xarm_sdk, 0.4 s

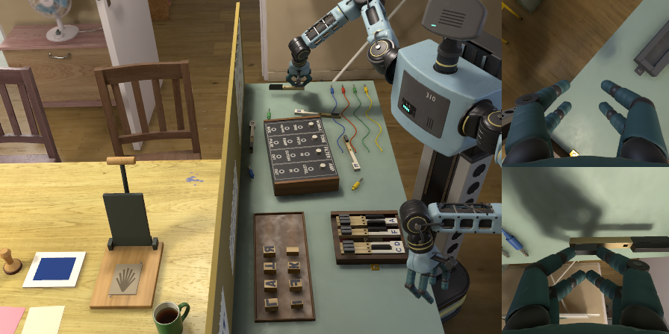R 133 -659 67, -23 -35 -91, 83 -55 0, 26, tips 19 -20 131, 19 22 131, -19 8 127, -19 -7 127. L 421 427 132, -10 39 -92, 98 20 -2, 42, tips 19 29 130, 19 -29 131, -19 -29 131, -19 29 131. Base. Camera 1141 909 1264, -32 -67 -67, -88 47 -4
right.set_servo_cartesian([133.4, -659.4, 67.5, -179.8, 24.8, 56.7])
right.set_gripper_position(199)
right.move_thumb(18.6, -20.4, 130.7)
right.move_index(18.6, 21.9, 131.0)
right.move_middle(-18.6, 8.0, 126.9)
right.move_ring(-18.6, -7.0, 126.6)
left.set_servo_cartesian([420.7, 427.1, 131.8, -179.0, -23.5, 101.3])
left.set_gripper_position(321)
left.move_thumb(18.9, 29.3, 130.5)
left.move_index(18.6, -29.1, 131.0)
left.move_middle(-18.6, -29.4, 130.9)
left.move_ring(-18.6, 29.2, 130.7)
base.move(0.0, 0.0, 0.0)

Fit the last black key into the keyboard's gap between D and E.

right.set_servo_cartesian([139.8, -656.2, 82.2, -179.9, 24.9, 58.7])
right.set_gripper_position(85)
right.move_thumb(18.6, -10.4, 127.9)
right.move_index(18.6, 5.8, 125.9)
right.move_middle(-18.6, 6.7, 126.3)
right.move_ring(-18.6, -5.9, 126.4)
left.set_servo_cartesian([420.6, 426.9, 131.9, -179.0, -23.5, 101.3])
left.set_gripper_position(323)
left.move_thumb(18.9, 29.5, 130.5)
left.move_index(18.6, -29.4, 131.0)
left.move_middle(-18.6, -29.7, 130.9)
left.move_ring(-18.6, 28.7, 130.7)
base.move(0.1, 0.1, 0.0)
